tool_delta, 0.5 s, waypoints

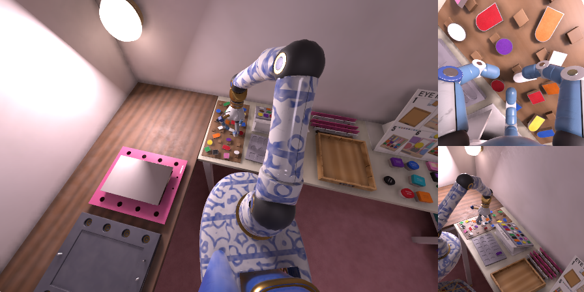R 71 681 470, -4 97 -25, -19 23 95, 37, tips 0 -27 132, 23 13 132, -23 13 133. Base. Camera 720, 0 87 49, 100 0 0

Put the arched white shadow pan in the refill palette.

R503533494506501539499t500499500i500500500m500500500 B500500500
